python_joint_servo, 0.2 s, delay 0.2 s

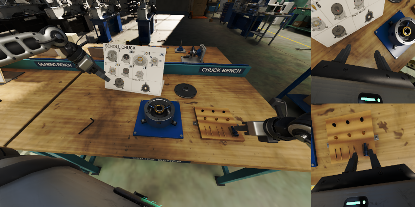R joints 30 62 -40 121 -130 71 29, 450 -256 95, 48 14 -87, 32 -95 3, 34. L joints 101 84 -99 96 -75 65 -29, 468 415 208, 40 -30 -86, -61 -80 0, 70. Torso joints 480. Base. Head 19 47. Camera 115 25 493, 65 22 -73, 32 -95 0
right.servo_j([0.515, 1.079, -0.691, 2.119, -2.265, 1.242, 0.502])
right.gripper.move(0.034)
left.servo_j([1.761, 1.472, -1.729, 1.676, -1.307, 1.126, -0.500])
left.gripper.move(0.070)
torso.move(0.480)
base.move(0.000, 0.000, 0.000)
head.move(0.327, 0.820)

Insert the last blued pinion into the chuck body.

right.servo_j([0.463, 1.095, -0.683, 2.107, -2.291, 1.200, 0.569])
left.servo_j([1.761, 1.472, -1.729, 1.677, -1.308, 1.126, -0.499])
head.move(0.326, 0.818)
